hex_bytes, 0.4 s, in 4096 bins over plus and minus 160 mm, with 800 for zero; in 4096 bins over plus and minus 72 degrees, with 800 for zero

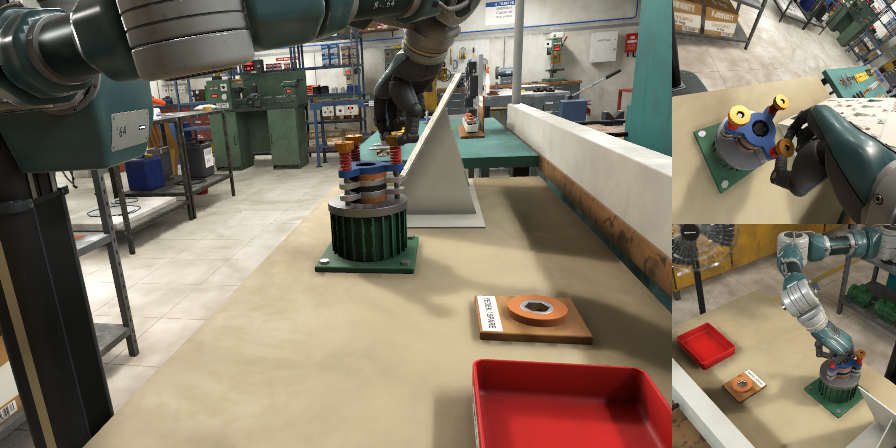R 83 96 708, 0 100 -1, -36 1 93, 11, tips 18 29 106, 18 65 107, 6 45 63, -10 43 56, -22 42 51. Base. Camera 264, -2 28 96, 100 7 0

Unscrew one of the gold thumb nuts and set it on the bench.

81181C7FA7FC8022FAFFF800800800800800800800800800800800800800800800800800800
